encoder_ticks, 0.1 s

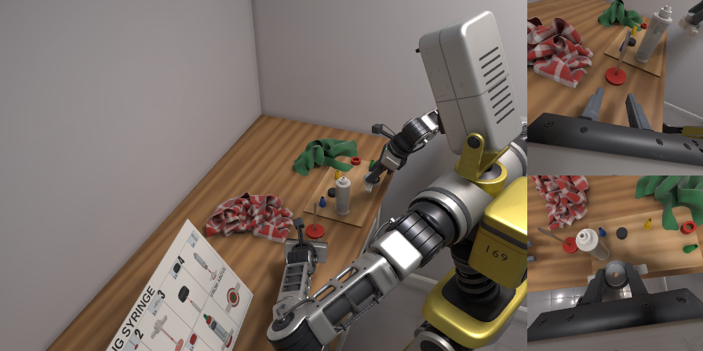R joints 80 52 -86 137 -125 76 62, 389 -110 150, 47 23 -85, 45 -90 0, 37. L joints 23 76 -58 125 -108 13 -15, 383 171 66, 50 -68 -53, -81 -59 0, 40. Torso joints 463. Base. Camera -255 816 1036, 62 -48 -62, -66 -75 -8
2954,2634,1066,3608,623,2911,2752,37,2307,2917,1388,3473,814,2200,1878,40,463,0,0,2048

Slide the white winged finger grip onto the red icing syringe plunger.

2980,2518,1090,3602,648,2985,2817,29,2307,2917,1388,3473,814,2200,1878,40,463,0,0,2048
